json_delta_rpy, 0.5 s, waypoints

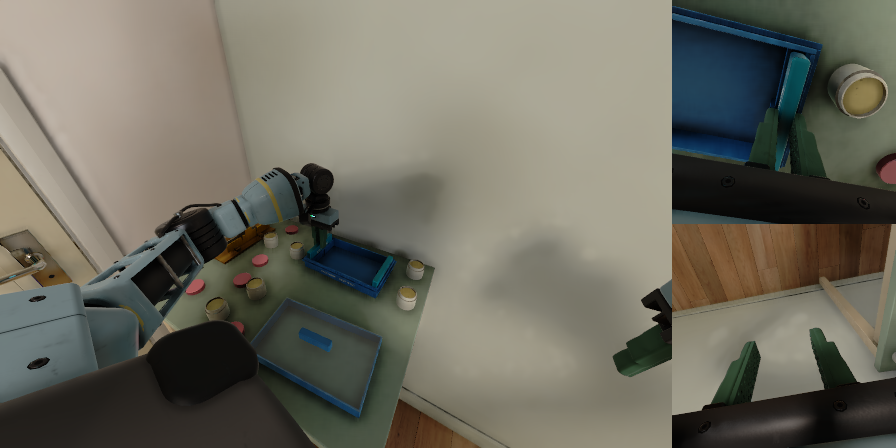R 496 -128 542, 14 4 -99, -24 97 0, 50. L 570 466 381, 0 -1 -100, -16 99 -1, 13. Base. Head 41 32. Camera 181 59 802, 64 56 -53, 66 -75 0

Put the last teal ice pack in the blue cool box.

{"right": {"position": {"x": -0.1, "y": 0.3, "z": 0.2}}, "left": {"position": {"x": -0.5, "y": 0.2, "z": -5.2}, "grip": 0.25}, "base": {"forward": 0.2, "left": 0.1, "turn_left": 0.0}, "head": {"pan": 0.1, "tilt": 0.0}}
